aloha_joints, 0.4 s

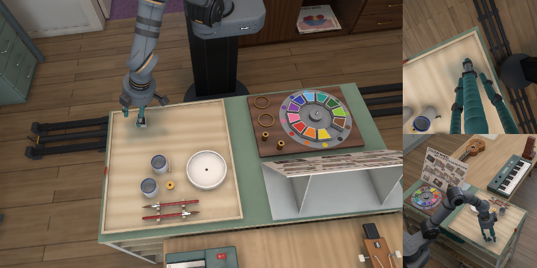R joints 18 17 30 111 -42 39 51, 476 -348 55, -5 -32 -95, -94 -30 15, 53. Torso joints 688. Base. Camera 1062 -107 880, -50 -1 -87, 10 99 -7
[0.318, 0.305, 0.532, 1.941, -0.731, 0.681, 0.889, 0.42, 0.688, 0.000, 0.000, 0.000]

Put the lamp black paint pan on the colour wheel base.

[0.309, 0.319, 0.557, 1.958, -0.754, 0.635, 0.932, 0.42, 0.688, 0.000, 0.000, 0.000]
